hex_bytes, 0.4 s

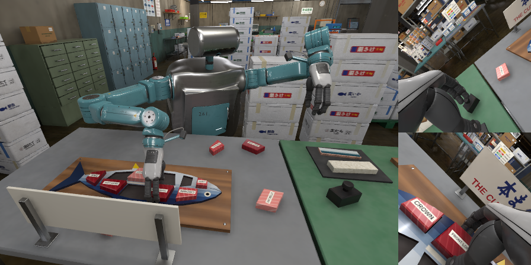R -133 454 462, 0 100 0, -10 0 -100, 54, tips 15 8 125, 21 77 126, 4 77 126. L 367 249 624, 0 100 -1, 5 1 100, 45, tips 15 -16 124, 21 -77 126, 4 -77 126. Base. Camera 492, -1 48 88, 100 2 0

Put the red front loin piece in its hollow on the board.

7F77E477D8008008006088017B18008018318027FF83180480080080080080080086D800800800800800800800800800800800800
